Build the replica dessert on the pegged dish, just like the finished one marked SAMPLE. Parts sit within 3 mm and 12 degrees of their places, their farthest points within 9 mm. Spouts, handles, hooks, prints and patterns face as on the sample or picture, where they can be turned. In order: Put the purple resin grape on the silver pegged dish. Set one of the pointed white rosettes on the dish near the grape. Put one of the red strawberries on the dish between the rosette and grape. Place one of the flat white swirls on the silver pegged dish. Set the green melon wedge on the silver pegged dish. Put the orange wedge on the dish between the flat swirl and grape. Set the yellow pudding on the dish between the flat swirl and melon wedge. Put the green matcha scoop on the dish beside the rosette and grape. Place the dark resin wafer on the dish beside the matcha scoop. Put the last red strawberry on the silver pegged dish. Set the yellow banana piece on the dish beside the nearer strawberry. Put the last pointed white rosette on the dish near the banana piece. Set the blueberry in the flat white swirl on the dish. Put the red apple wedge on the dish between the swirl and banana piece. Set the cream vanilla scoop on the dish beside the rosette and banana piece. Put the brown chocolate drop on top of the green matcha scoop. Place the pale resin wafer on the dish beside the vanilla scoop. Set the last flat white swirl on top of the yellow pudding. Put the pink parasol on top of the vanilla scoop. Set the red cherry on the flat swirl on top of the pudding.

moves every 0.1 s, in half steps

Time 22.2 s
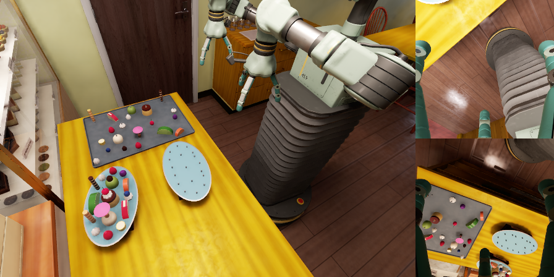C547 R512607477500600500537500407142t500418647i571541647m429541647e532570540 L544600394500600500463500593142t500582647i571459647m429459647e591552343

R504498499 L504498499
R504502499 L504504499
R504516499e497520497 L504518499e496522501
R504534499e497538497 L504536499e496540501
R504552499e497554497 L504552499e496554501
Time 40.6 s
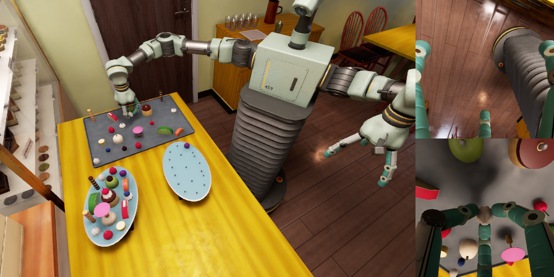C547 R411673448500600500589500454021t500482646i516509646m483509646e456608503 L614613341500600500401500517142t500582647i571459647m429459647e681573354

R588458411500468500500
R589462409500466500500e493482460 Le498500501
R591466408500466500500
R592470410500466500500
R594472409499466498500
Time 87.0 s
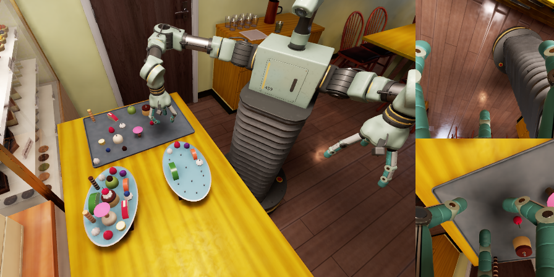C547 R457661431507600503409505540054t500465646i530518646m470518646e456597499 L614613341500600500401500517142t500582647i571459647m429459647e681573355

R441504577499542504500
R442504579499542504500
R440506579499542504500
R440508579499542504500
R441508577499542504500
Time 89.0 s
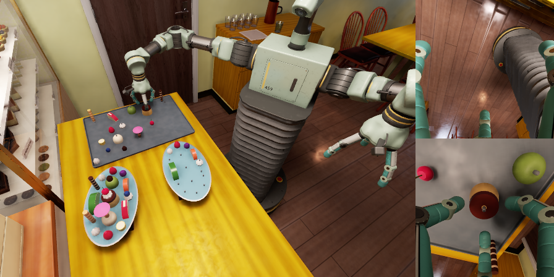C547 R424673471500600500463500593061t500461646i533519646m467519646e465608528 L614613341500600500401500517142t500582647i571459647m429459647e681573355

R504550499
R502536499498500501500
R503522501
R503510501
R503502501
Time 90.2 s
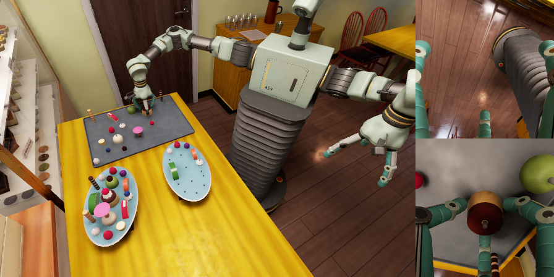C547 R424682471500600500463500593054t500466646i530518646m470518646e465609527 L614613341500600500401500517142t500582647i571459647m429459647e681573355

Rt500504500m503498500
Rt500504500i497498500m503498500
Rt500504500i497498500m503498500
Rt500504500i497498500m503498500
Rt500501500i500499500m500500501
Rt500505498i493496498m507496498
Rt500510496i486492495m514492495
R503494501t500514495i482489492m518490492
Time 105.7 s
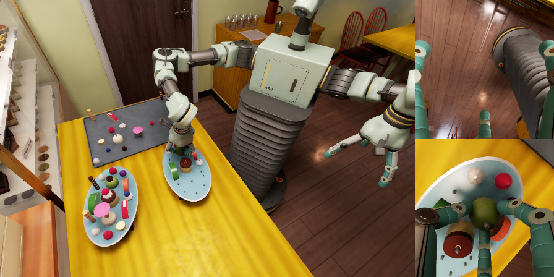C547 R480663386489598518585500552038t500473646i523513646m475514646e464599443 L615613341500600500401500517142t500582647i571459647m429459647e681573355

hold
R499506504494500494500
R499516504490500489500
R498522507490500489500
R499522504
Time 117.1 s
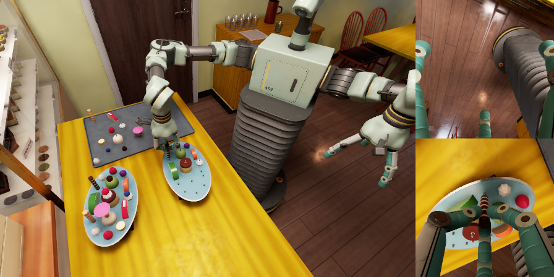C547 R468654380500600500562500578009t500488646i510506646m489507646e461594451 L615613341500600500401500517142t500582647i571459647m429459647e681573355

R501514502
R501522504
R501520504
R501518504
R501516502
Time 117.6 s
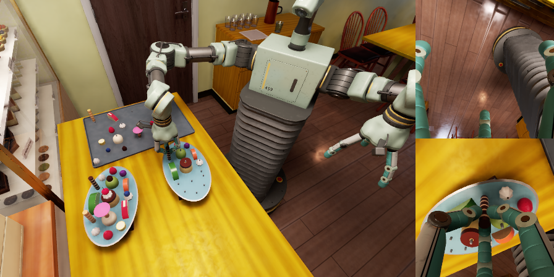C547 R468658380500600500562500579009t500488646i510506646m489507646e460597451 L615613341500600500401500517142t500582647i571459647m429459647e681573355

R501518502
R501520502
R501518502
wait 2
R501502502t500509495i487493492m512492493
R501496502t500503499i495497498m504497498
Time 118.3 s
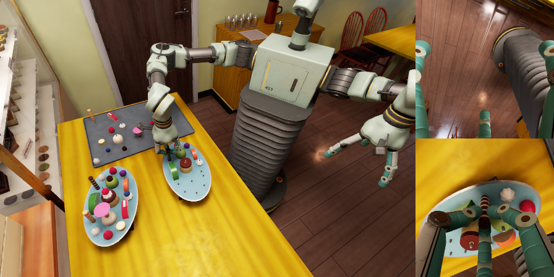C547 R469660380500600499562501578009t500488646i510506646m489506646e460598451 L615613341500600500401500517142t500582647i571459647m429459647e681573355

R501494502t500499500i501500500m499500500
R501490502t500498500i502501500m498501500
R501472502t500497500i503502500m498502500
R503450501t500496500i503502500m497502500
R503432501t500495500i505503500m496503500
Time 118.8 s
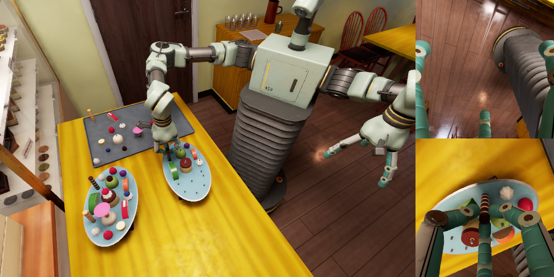C547 R468656380500600500562500579016t500484646i513507646m486508646e461596451 L615613341500600500401500517142t500582647i571459647m429459647e681573355

R503432503m496502500
R501450504t500497500
Ri502501500
hold
hold
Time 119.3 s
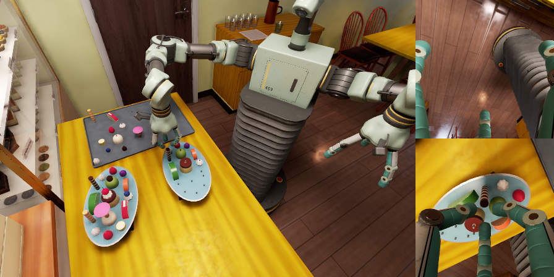C547 R469647380500600500562500578025t500479646i518510646m482510646e461590451 L615613341500600500401500517142t500582647i571459647m429459647e681573355

B500500501
B499496508
B497490522
B496482540
B495475554
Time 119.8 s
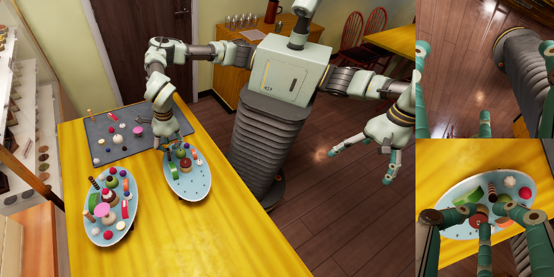C547 R472647375500600500557500582025t500479646i518510646m482510646e460590446 L620613344500600500401500511142t500582647i571459647m429459647e685573363

B494470564
B493467571
B493466574
B493467571
B494470564
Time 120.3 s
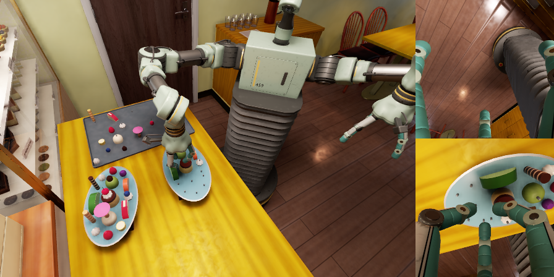C547 R484647358500600500536500593025t500479646i518510646m482510646e456590423 L635613365500600500401500487142t500582647i571459647m429459647e694573398

B495475554
B496481541
B497489525
hold
hold
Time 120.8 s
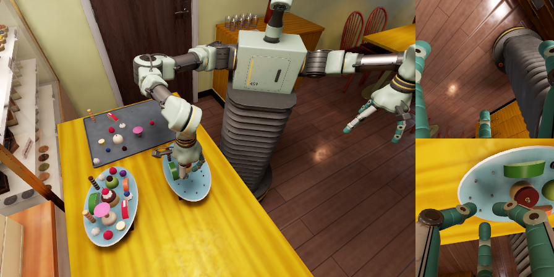C547 R491647350500600500523500597025t500479646i518510646m482510646e456590411 L640613376500600500403500474142t500582647i571459647m429459647e695573416

hold
hold
hold
hold
R478492510498502501500t500494500i505503500m495503500
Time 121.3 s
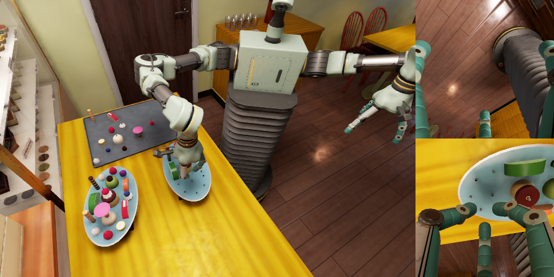C547 R492647350500600500523500597025t500479646i518510646m482510646e456590411 L641613376500600500403500474142t500582647i571459647m429459647e695573416

R455488517497502503500
R421496529495504504500
R399510538496504506500
R382522544496506506500
R378526545494506506500
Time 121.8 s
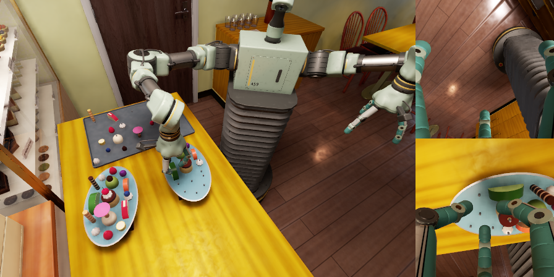C547 R475648356497600497526504596037t500473646i523513646m477513646e446591422 L641613376500600500403500474142t500582647i571459647m429459647e695573416

R378526545494508506500
R380528545494506506500
R381528542494506508500
R381530542494506508500
R381530542494506508500
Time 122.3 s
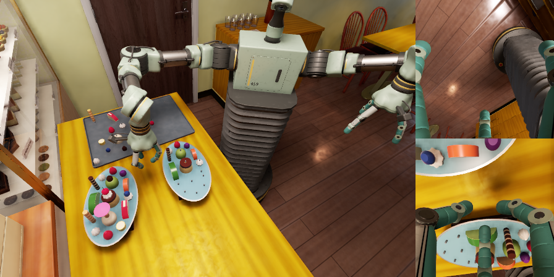C547 R448655365492599492531510595037t500473646i523513646m477513646e436596438 L641613376500600500403500474142t500582647i571459647m429459647e695573416

R382530544494506506500
R382530544494506508500
R382530544492508509500
R384532543494508508500
R383532542494506508500
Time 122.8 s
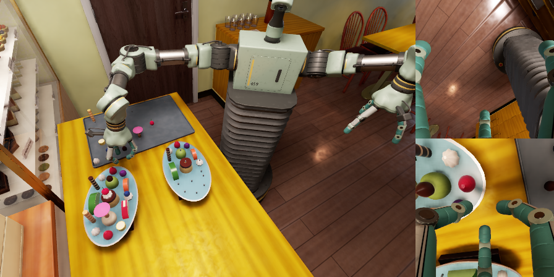C547 R424662373487598489534515593037t500473646i523513646m477513646e430601451 L640613376500600500403500474142t500582647i571459647m429459647e695573416

R383532542494506508500
R383534542494506508500
R384534543494506508500
R391536541494506508500
R412540534494506506500
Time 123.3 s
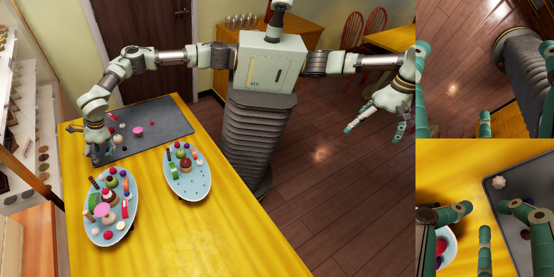C547 R395671382480597485538521590037t500473646i523513646m477513646e428606458 L640613376500600500403500474142t500582647i571459647m429459647e695573416

R438542523496504506500
R468530513
R489514506
hold
hold
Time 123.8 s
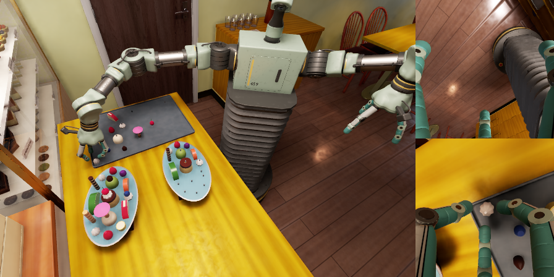C547 R386677385478596484539524589037t500473646i523513646m477513646e428608458 L640613375500600500403500474142t500582647i571459647m429459647e695573416

hold
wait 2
R504496501
R506494500
hold
hold
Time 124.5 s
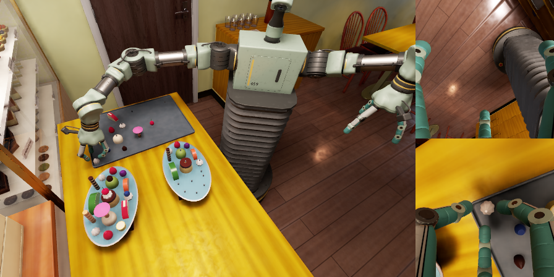C547 R387677385478596484539524589037t500473646i523513646m477513646e428608458 L640613376500600500403500474142t500582647i571459647m429459647e695573416

hold
R503512501500504500500
R503528501500506500500
R503538501
R502534499
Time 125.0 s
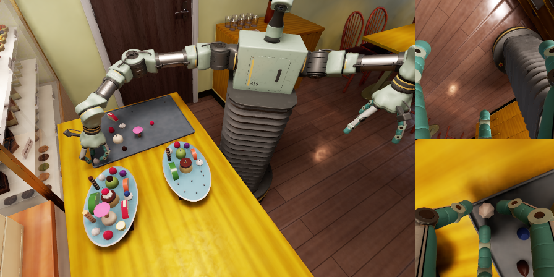C547 R387682385477596485541524588037t500473646i523513646m477513646e429609457 L640613376500600500403500474142t500582647i571459647m429459647e695573416

R503524501
R503514501
R501504504
hold
R501500502
R501500502
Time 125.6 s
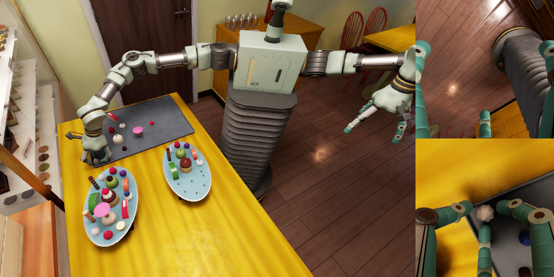C547 R387685385477596485541524588037t500473646i523513646m478513646e429610456 L641613376500600500403500474142t500582647i571459647m429459647e695573416

Rm499501501
Rt500503500i497498500m502499501
Rt500504500i496498500m503498501
Rt500504500i496498500
Rt500504500i496498500m504498500
Rt500504500i496498500m504498500
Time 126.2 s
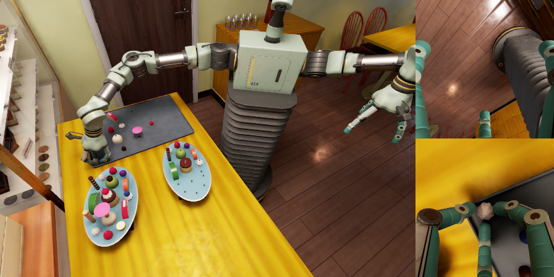C547 R387685385477596485541524588028t500478646i519511646m481511646e429610456 L641613376500600500403500474142t500582647i571459647m429459647e695573416

Rt500504500i496498500m504498500
Rt500504500i496498500m504498500
Rt500499500i498499500m504498500
Rt500499500i501500500m504498500
Rt500502500i498498499m501499500
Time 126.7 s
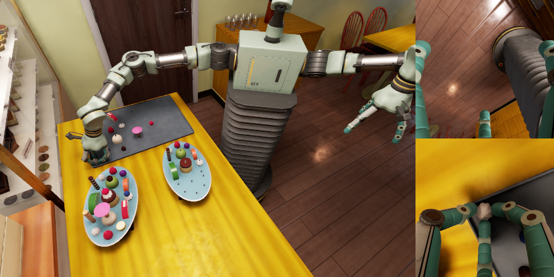C547 R387685385477596485541524588021t500480647i517509647m486508647e429610456 L640613376500600500403500474142t500582647i571459647m429459647e695573416

Rt500506498i493496497m504498498
Ri492496497m505497497
R503498503
R510496509t500505498m505497497
R514496516
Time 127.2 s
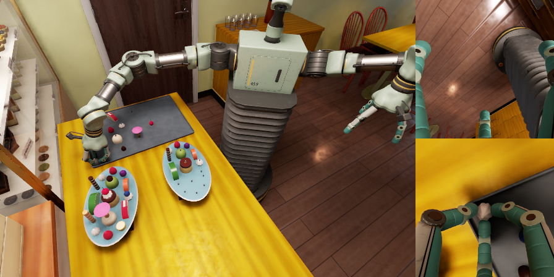C547 R387685385477596485541524588019t500481646i515509647m486508646e429610457 L640613376500600500403500474142t500582647i571459647m429459647e695573416

R518496521i493496497m506497497
R518496523
R520496523
R520496523m505498498
R516496516
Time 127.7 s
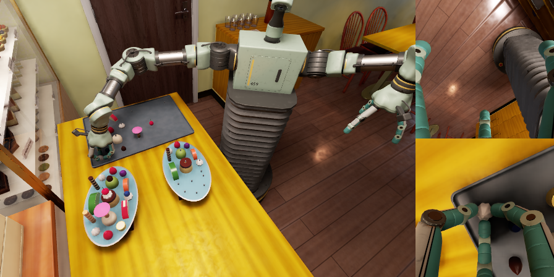C547 R391685390477596485541524588019t500481646i515509647m486508646e428610463 L640613376500600500403500474142t500582647i571459647m429459647e695573416

hold
hold
hold
Rt500504499i495497498m504498498
Rt500501499i498499499m501499499
Rt500499500i501500500m499500500
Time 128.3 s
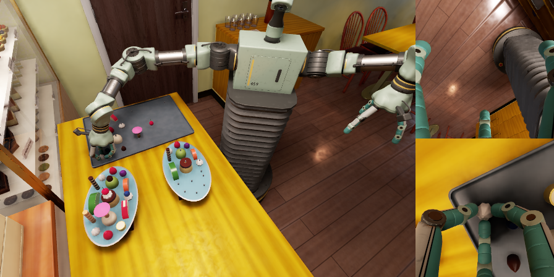C547 R392685391477596485541524588020t500481646i515509647m485508646e427610464 L640613376500600500403500474142t500582647i571459647m429459647e695573416

Rt500498500i502501500m498501500
Rt500497500i503502500m497502500
Rt500496500i504502500m496503500
Rt500494500i506503500m493504500
Rt500496500
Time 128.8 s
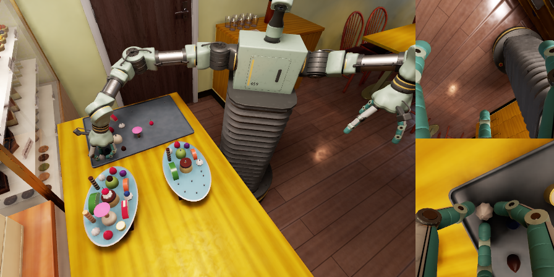C547 R392685391477596485541524588031t500475647i520512647m481511646e427610464 L640613376500600500403500474142t500582647i571459647m429459647e695573416

Rm495503501
Rm496503501
R503496501m496503501
R501490502m496503501
R501480502m496503501
R501464502
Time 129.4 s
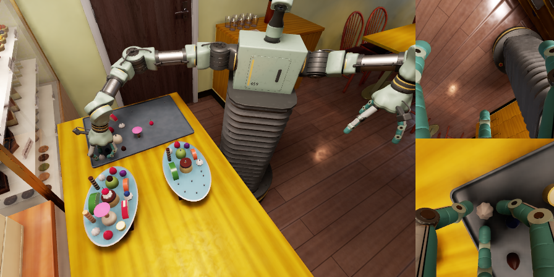C547 R392683391477596485541524588038t500474647i523513647m476514647e427609464 L640613376500600500403500474142t500582647i571459647m429459647e695573416

R503452501m500500501
R503460501m501499500
Rm502499500
hold
hold
R500484519501502497500t500499500i501500500m500500499
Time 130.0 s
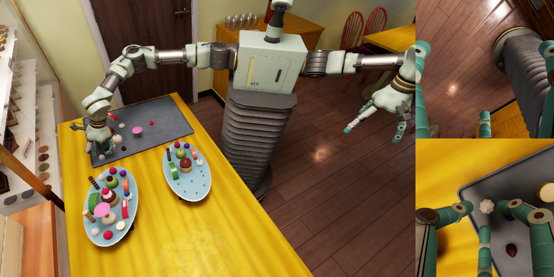C547 R392678390477596485541524588037t500474647i523513647m477514647e427608466 L640613376500600500403500474142t500582647i571459647m429459647e695573416

R499470540504504492500
R494464576506508487500m499500500
R492468602509510484500
R490478620513512481500
R489484624512512479500
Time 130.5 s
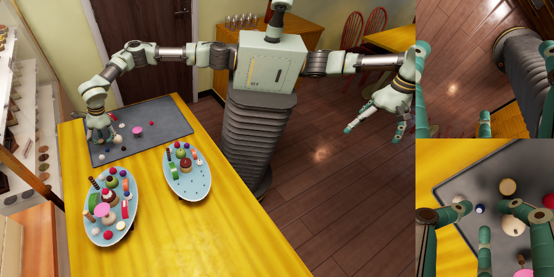C547 R390673407485598491548515586038t500473647i524513647m476514647e427607477 L640613376500600500403500474142t500582647i571459647m429459647e695573416

R489492624511512477500
R490500620512510479500e505508559 Le496500495
R492516596509508484500
R497528566507506489500
R499526534
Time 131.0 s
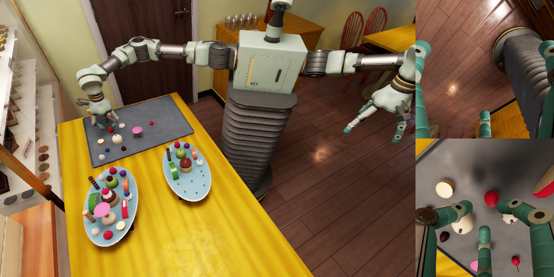C547 R388675430499600499555502583039t500473647i524513647m476514647e427608489 L640613376500600500403500474142t500582647i571459647m429459647e695573416

hold
hold
R503496501500500500500
hold
R503498501
R499512503
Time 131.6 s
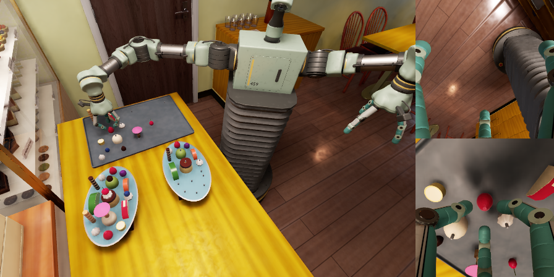C547 R388677432500600500556500583039t500473647i524513647m476514647e428609490 L640613376500600500403500474142t500582647i571459647m429459647e695573416

R497528503
R499536503
R501534502500498500500
R503524501
R503514501
